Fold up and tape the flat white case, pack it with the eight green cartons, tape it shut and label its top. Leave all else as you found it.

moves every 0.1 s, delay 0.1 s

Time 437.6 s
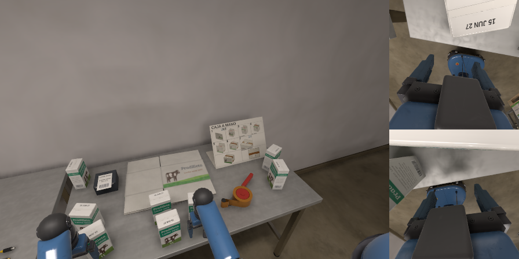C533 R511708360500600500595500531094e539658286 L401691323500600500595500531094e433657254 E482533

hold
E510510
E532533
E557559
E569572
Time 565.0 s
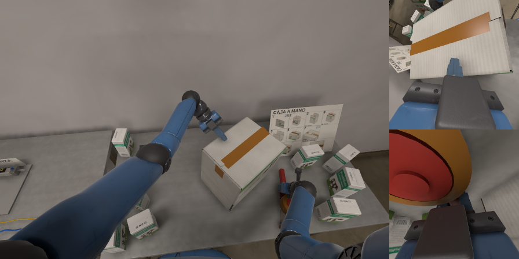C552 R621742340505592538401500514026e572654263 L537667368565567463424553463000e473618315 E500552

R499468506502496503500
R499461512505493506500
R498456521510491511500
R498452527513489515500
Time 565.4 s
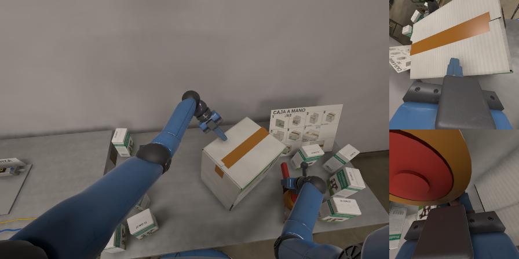C552 R621728344496590544401492507026e571654261 L537667368565567463424553463000e473618315 E500552

R497449531515488517500
R496447532516488518500
R496446532517487518500
R496446531518486516500
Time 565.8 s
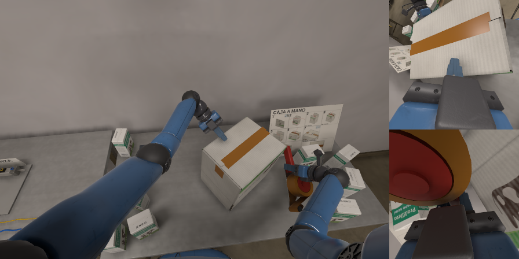C552 R619706357466572561406468486026e580651266 L537667368565567463424553463000e473618315 E500552

R495445531520485512500
R495445531523484508500
R494445531527485504500
R492446531530488501500
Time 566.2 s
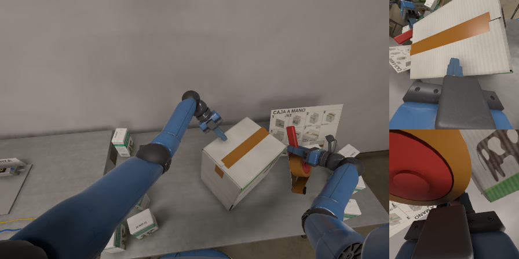C552 R616682370441543569419464453026e591644276 L537667368565567463424553463000e473618315 E500552

R490447532531491500500
R487449532530494501500
R483450532528498503500
R480451532526500505500
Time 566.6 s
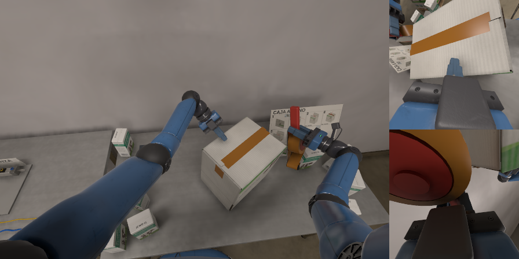C552 R611660384432508573426490433026e596637284 L537667368565567463424553463000e473618315 E500552

R476452530525502509500
R474455527524503511500
R478464521519502510500
R485474515513502508500
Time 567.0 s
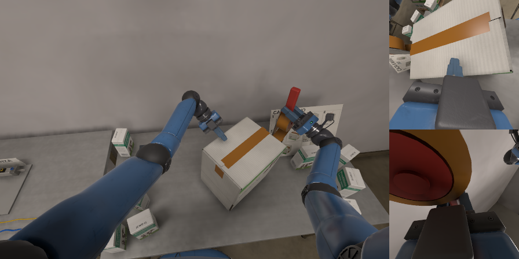C552 R601640396436472571425505434026e593634291 L537667368565567463424553463000e473618315 E500552

R492487508507501504500 L500505499
hold
hold
R501500500500500500500
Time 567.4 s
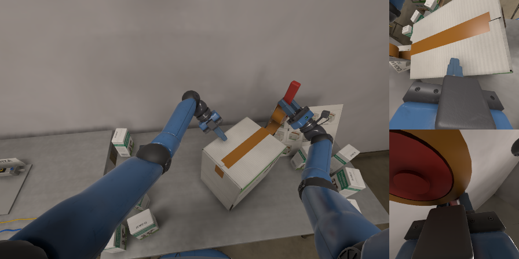C552 R598635398438463569424507436026e591633295 L537667368565567463424553463000e473618315 E500552

R500500500
R496499499
R492499498
R487499493
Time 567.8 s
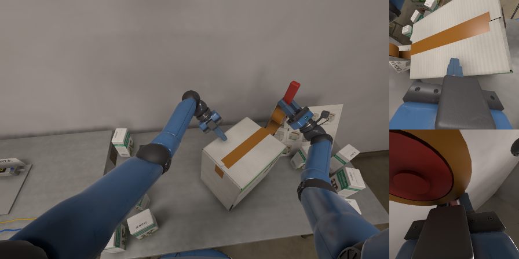C552 R597635398438463569424507436026e591634294 L537667368564567463424553463000e473618315 E500552

R483499489
R483499487
R486497488
R490494492
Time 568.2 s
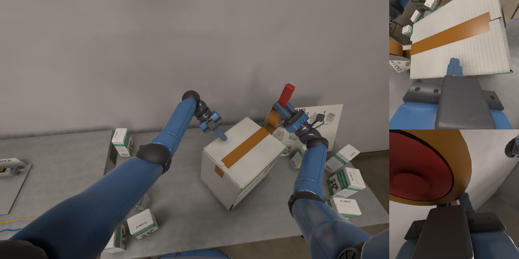C552 R590634393438463569424507436026e585641287 L537667368565567463424553463000e473618315 E500552

R493490495501499499500
R495484497500499500500
R496479498500499501500
R496477498500499501500
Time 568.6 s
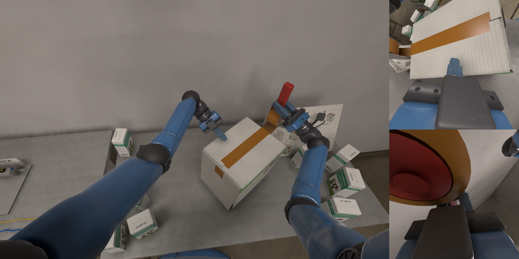C552 R588629390437463569424511436026e582644283 L537667367564567463424553463000e473618315 E500552

R494478497501499500500
R490482493503500498500
R485486489504500495500
R481490485505499494500
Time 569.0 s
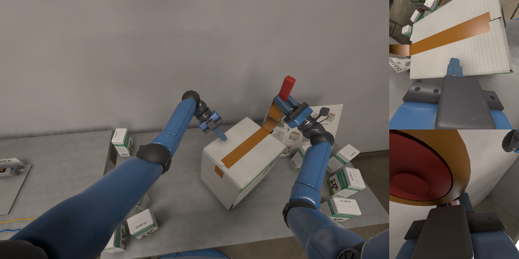C552 R585621388435463567425518437026e580645282 L537667367564567463424553463000e473618315 E500552

R479495483507499493500
R479500482507499492500
R478501482506499493500
R476504481506499493500
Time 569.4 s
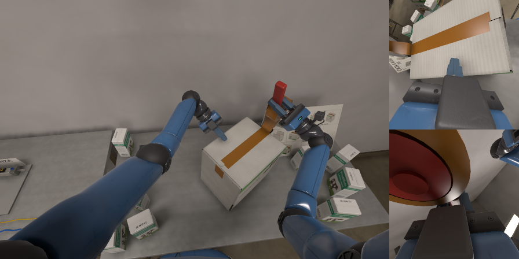C552 R576618380430465562428536440026e576648277 L537667368564567463424553463000e473618315 E500552

R475507480506499493500
R475508479506500492500
R474509479506500492500
R473509477506500493500
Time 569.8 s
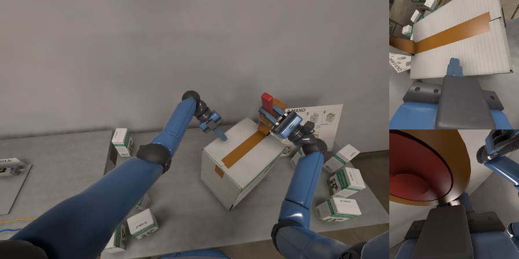C552 R565620371426468559434551444026e571652270 L537667368565567463424553463000e473618315 E500552

R471510476506499493500
R469511474505499493500
R467511473505500494500
R467511472505500494500
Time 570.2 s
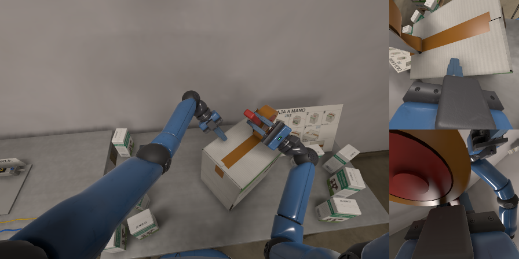C552 R552624360422471555442564450026e564655259 L537667368565567463424553463000e473618315 E500552

R467511472505500494500
R467511473504500495500
R467511472504499495500
R467511472505499494500
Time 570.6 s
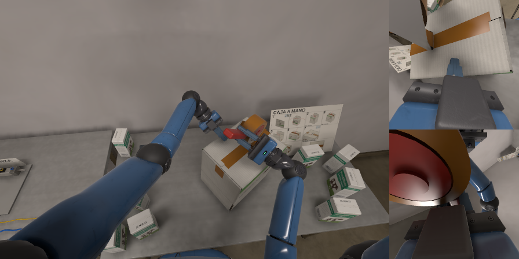C552 R537628347419475553449575457026e557657245 L537667368565567463424553463000e473618315 E500552

R467511472505500494500
R467511472504500495500
R468512472504499495500
R468513473504499495500
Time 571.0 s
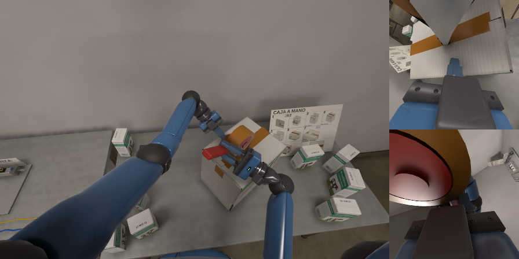C552 R522633335416479551457583464026e553656230 L537667368565567463424553463000e473618315 E500552

R468513473504500495500
R468512472503500496500
R468512472503500496500
R468512473503500495500
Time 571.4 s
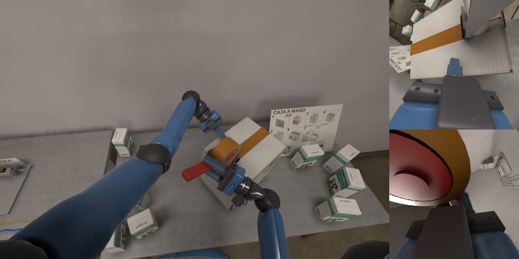C552 R507638322415483549466590472026e555652215 L537667368565567463424553463000e473618315 E500552

R469511474503499496500
R473510477503499497500
R478510481502500497500
R481511484502500497500
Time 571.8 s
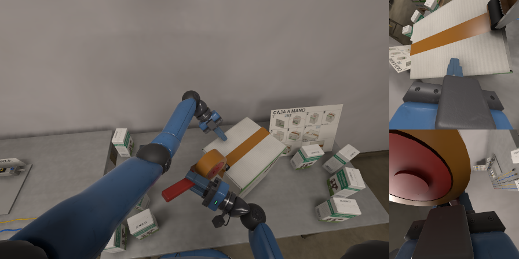C552 R494643311413487548474594478026e566648207 L537667368565567463424553463000e473618315 E500552

R484513487502500497500
R489517492503500497500
R494519496504499495500
R499516500504499496500
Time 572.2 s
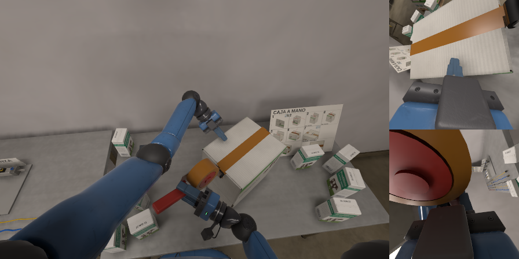C552 R488650306413489548478596482026e575647207 L537667368565567463424553463000e473618315 E500552

R502514502
R503514503
R502514503500500500500
R502515503500501500500
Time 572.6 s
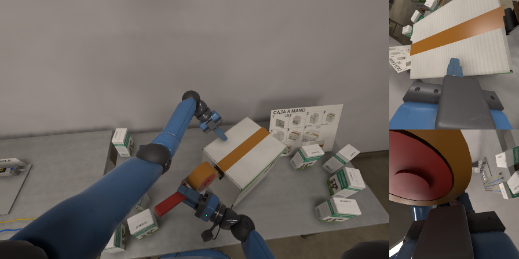C552 R489656306412490547480597483026e574647208 L537667368565567463424553463000e473618315 E500552

R503514503499501500500
R504509504498500502500
R506501506497500504500
R509490508495500506500
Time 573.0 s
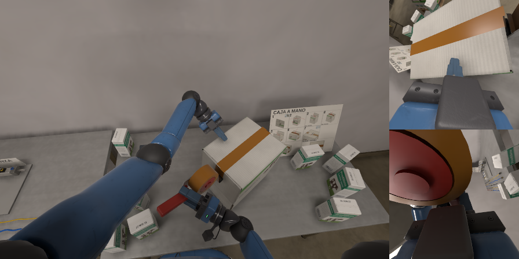C552 R490661307413488548476595479026e573648209 L537667368565567463424553463000e473618315 E500552

R512481511493500509500
R513477512491500510500
R513476513491500510500
R514477513491500511500
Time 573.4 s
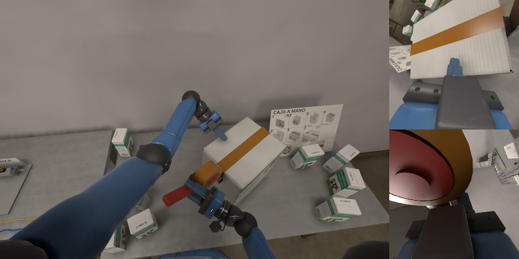C552 R494654311415482549462586466026e569648208 L537667368565567463424553463000e473618315 E500552

R516478514492500511500
R516480514491501511500
R516481514492501510500
R513484512494500508500
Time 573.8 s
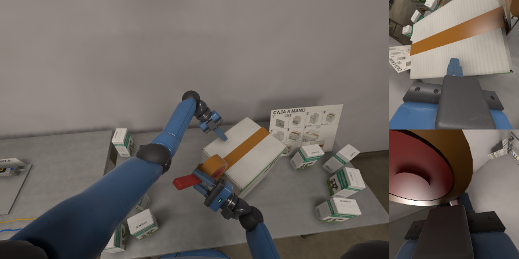C552 R501645316419474553447572455026e564649208 L537667368565567463424553463000e473618315 E500552

R509488509496500505500
R505494506499500502500
hold
hold
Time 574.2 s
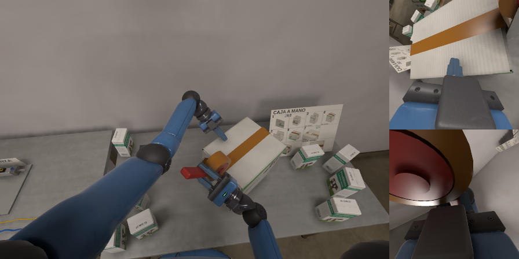C552 R504640320422471555441563450026e562649209 L537667368565567463424553463000e473618315 E500552

hold
R495500496
R489498492501500499500
R487491490498498503500 L500503499
R488481491496497507500 L500499500
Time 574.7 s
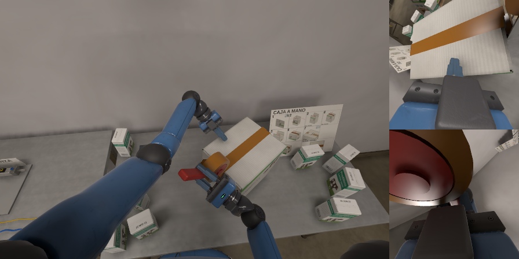C552 R502640318422471555441564450026e564649208 L537667368565567463424553463000e473618315 E500552

R497469497494497510500 L500486500
R508459505493497512500 L500474499
R520455512495500510500 L499475499
R528456516497505507500 L499485499
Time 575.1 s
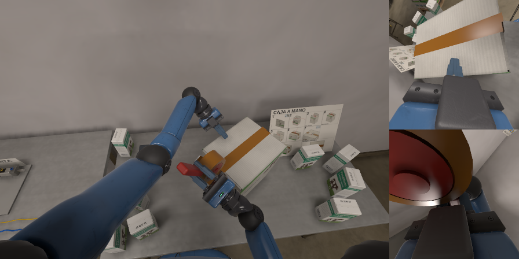C552 R501628316424465555435549442026e566648207 L537661367564567463424552462000e473619313 E500552

R535461520500510502500 L500492499
R540467524501513498500
R545475528501515495500 L500500500
R548482531500517492500
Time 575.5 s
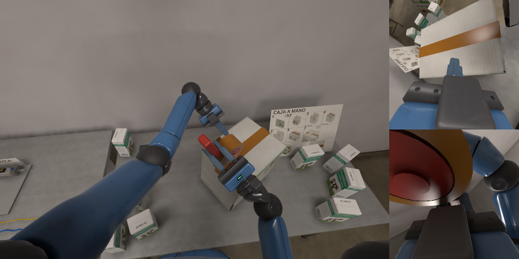C552 R516611325433463564427545449026e558650209 L537657367564567463423552462000e473619314 E500552

R549490532498517491500
R549497533496517492500
R550504532494516492500
R550509532492514493500
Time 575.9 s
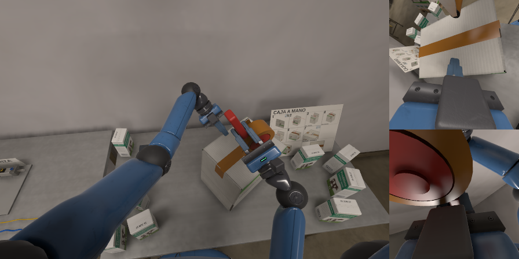C552 R537606339447473580422552466026e551653220 L537657367564567463423552462000e473619313 E500552

R550514530490512495500
R550517529489512496500
R551521527487511497500
R551524524485511498500
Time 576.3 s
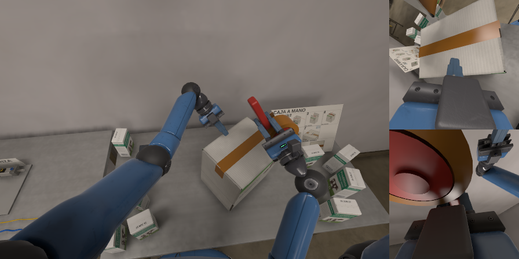C552 R559612352462489592420554473026e552656234 L537657367564567463424552462000e473619313 E500552

R550527521484511499500
R549529518483510501500
R549532514482510502500
R548535510481510503500
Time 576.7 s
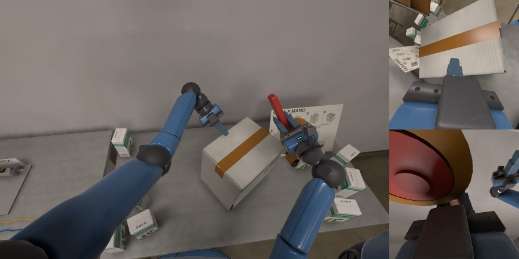C552 R581624361477511597415547474026e558657246 L537657367564567463423552462000e473619313 E500552

R545539506481510504500
R542542502480509504500
R538545497480509505500
R534548492480509505500
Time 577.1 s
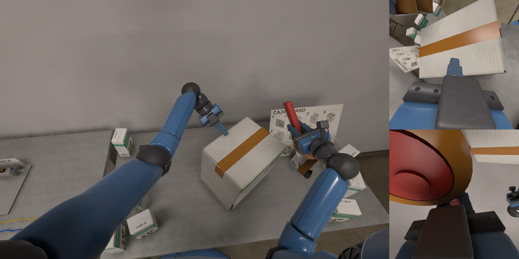C552 R601641364488537592409533475026e564656254 L537657367564567463423552462000e473619313 E500552

R528551489480509505500
R523552487481508505500
R518554485482508505500
R514555484483508505500
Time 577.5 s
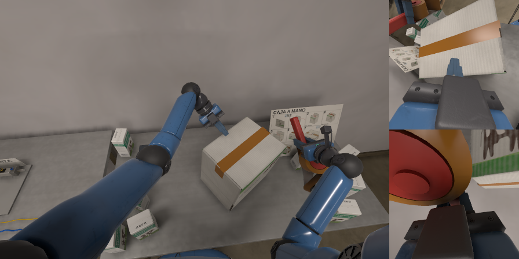C552 R615663360495561579404517480026e568655257 L537657367564567463423552462000e473619313 E500552

R510555484484508505500
R506555485485508504500
R504556485486508503500
R502555486486508503500
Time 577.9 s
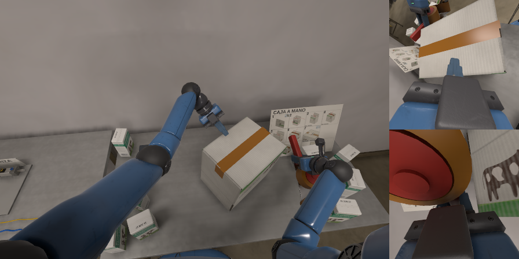C552 R620689354498578563401505489026e568655257 L537657367564567463423552462000e473619313 E500552

R501555487487509503500
R500555489489510501500
R499554491490511500500
R499551493491510500500
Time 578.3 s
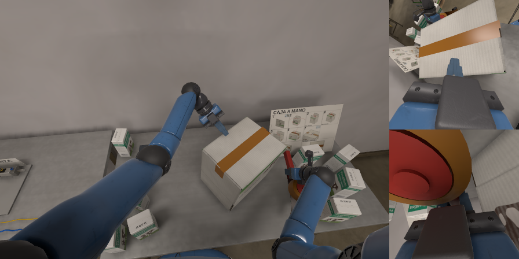C552 R620714349501588548400500502026e569655259 L537657367564567463423552462000e473619313 E500552

R500546494493508500500
R500540496495506500500
R499532498
R500524499498501499500
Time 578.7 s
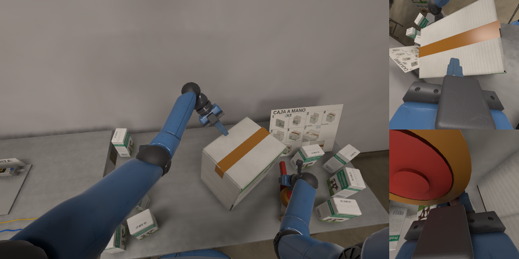C552 R620736346506592539401500515026e572653264 L537657367564567463423552462000e473619313 E500552

R500515498
R500507499498500501529
R499503500
R499502499
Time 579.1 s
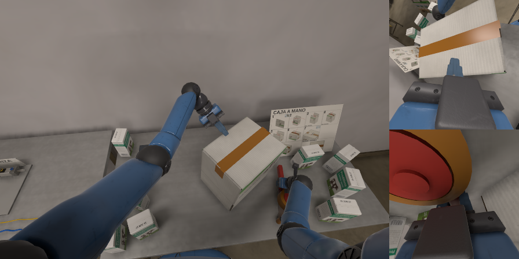C552 R620743346506593537401500516026e575651268 L537657367564567463423552462000e473619313 E500552

hold
hold
hold
hold
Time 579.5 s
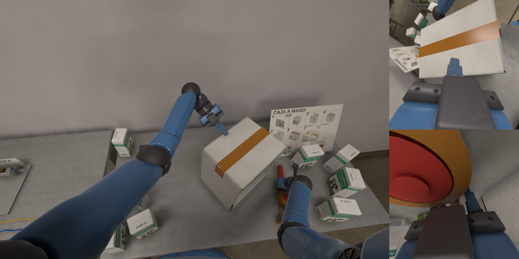C552 R620744346506593537401500516054e575651268 L537657367564567463423552462000e473619313 E500552

hold
hold
hold
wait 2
R500489501 L495500497494494502540
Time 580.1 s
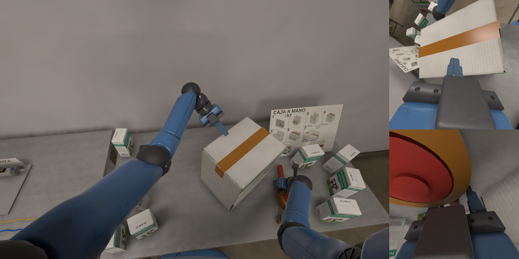C552 R620744346505593537401500516055e575651268 L537657367564567463423552462000e473619314 E500552

R500477502 L490500495487487505540
R500463502500496500500 L483501492480480508540
R500452499500491502539 L478503490475475511540
R500443495500483505500 L476505489472472512540
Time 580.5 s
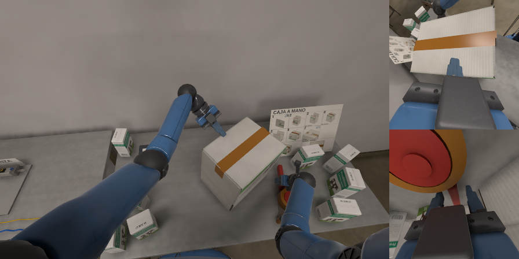C552 R620735347505593537401500513055e572653265 L533658365566565463429538441000e470623311 E500552

R499441488499475507500 L477505489472471511540
R499438483500468508500 L477506489473471511540
R499438480502464508500 L477507489473471511540
R499445481503467507500 L477508489473470510540
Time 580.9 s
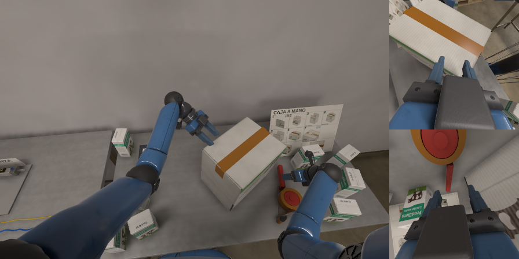C552 R620709342484592535403491479073e575653263 L523660361571562466460496408054e463633303 E500552

R499457484502474506500 L477508488473470510500
R499475490501485504500 L477508486472470509500
R500491496500494502500 L477508486472470509500
R500498499 L477508485472470508500
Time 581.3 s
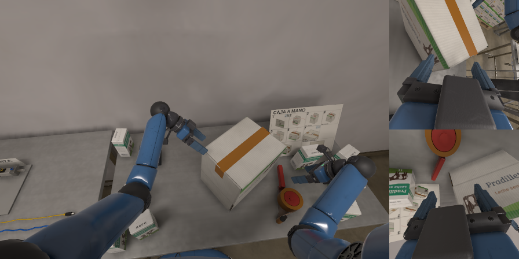C552 R619691336465589529418486445094e581650266 L512664355575561475507455411094e456642293 E500552

L478508484472471508500
L479508483472471508500
L480507483472471508500
L480507482472471507500
